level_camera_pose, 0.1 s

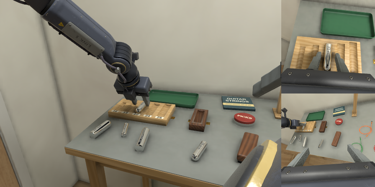R 237 148 300, -10 66 75, 96 27 -11, 110. L -20 315 683, 21 84 50, 92 -1 -39, 40. Camera 366, -3 38 92, 100 7 0
R559537325490566575596527489110 L495579421521584550592499461040

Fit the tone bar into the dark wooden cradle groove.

R559537325490565575596527489110 L496581422521584550592499461040
